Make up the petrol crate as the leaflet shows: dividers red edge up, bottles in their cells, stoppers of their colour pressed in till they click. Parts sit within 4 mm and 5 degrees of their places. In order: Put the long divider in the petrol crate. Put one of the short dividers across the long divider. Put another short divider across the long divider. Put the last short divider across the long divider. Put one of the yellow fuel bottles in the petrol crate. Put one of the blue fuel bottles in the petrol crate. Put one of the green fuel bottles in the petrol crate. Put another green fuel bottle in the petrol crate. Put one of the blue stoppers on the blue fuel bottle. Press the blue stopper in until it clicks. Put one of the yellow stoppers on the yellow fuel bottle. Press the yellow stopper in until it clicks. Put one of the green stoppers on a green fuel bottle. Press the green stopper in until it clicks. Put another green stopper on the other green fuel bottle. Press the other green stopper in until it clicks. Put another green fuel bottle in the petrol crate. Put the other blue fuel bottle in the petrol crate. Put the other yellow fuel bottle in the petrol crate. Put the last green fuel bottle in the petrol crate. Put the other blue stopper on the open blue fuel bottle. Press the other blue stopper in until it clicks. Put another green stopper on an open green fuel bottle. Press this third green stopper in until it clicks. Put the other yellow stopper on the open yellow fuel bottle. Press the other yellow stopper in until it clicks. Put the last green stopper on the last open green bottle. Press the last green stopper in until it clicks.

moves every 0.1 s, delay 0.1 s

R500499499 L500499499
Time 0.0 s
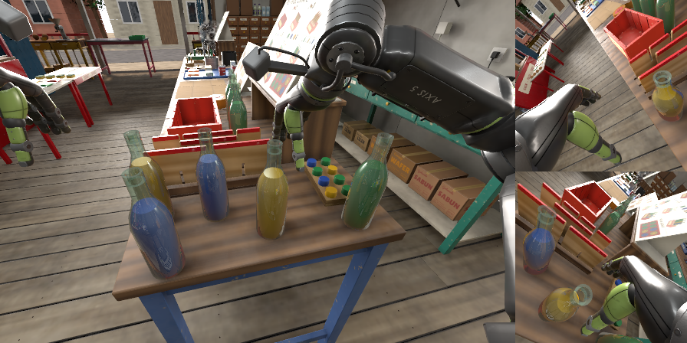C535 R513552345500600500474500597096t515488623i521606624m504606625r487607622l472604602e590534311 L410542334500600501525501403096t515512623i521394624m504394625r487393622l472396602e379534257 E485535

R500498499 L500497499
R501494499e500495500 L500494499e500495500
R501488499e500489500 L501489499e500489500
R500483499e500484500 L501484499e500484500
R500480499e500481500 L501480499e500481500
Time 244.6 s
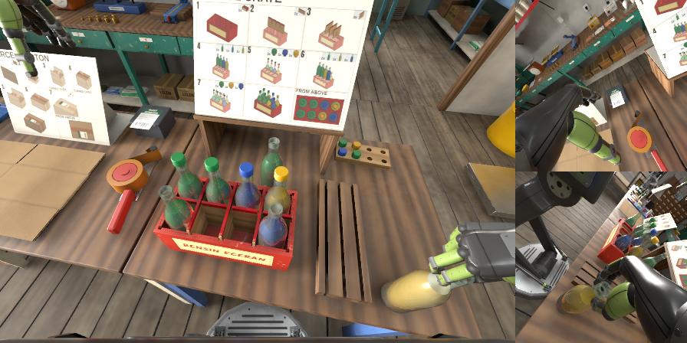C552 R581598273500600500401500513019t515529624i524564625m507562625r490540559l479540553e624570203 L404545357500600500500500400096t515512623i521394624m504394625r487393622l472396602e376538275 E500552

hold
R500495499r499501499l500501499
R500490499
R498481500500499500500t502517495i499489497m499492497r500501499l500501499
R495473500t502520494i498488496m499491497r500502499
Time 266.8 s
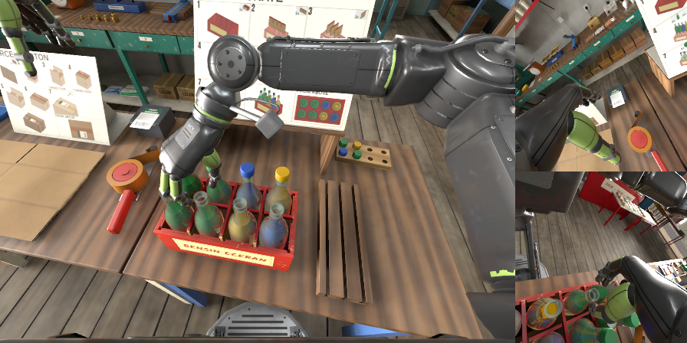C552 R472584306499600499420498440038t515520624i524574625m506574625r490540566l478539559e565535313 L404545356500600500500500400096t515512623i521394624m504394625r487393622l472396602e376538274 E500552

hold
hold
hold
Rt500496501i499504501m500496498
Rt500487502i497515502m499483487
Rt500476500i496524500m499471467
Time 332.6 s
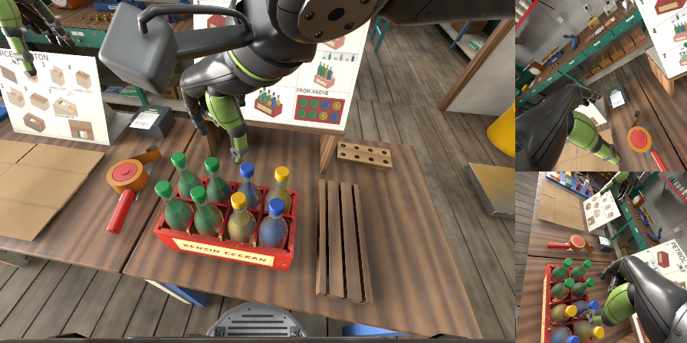C552 R488551305499600500429499571040t515509624i515584626m506544575r490540566l479539559e585506294 L404545356500600500500500400096t515512623i521394624m504394625r487393622l472396602e376538274 E500552

hold
R502499499
hold
hold
hold
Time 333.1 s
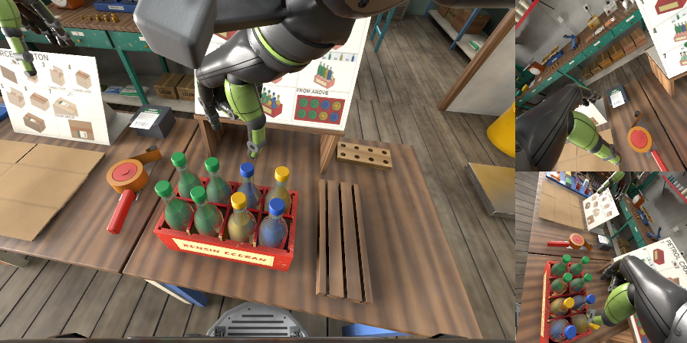C552 R491549305500600499429500571040t515509624i515584626m506544575r490540566l479539559e586507293 L404545356500600500500500400096t515512623i521394624m504394625r487393622l472396602e376538274 E500552

hold
hold
hold
hold
hold
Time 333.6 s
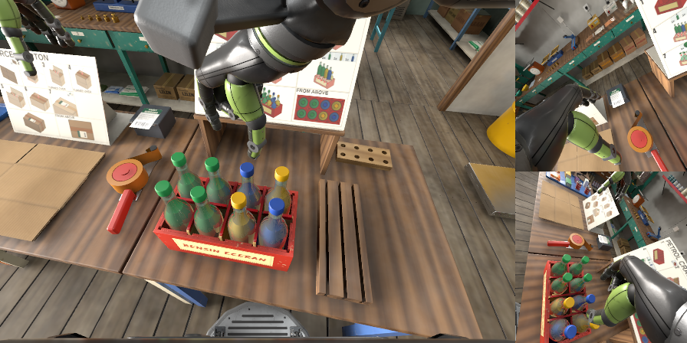C552 R491549305500600499429500571040t515509624i515584626m506544575r490540566l479539559e586507294 L404545356500600500500500400096t515512623i521394624m504394625r487393622l472396602e376538274 E500552

hold
hold
hold
hold
hold
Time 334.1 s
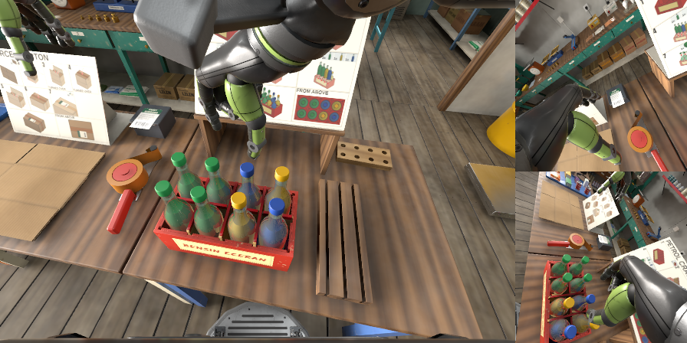C552 R491549305500600499429500571040t515509624i515584626m506544575r490540566l479539559e586507294 L404545356500600500500500400096t515512623i521394624m504394625r487393622l472396602e376538274 E500552

done
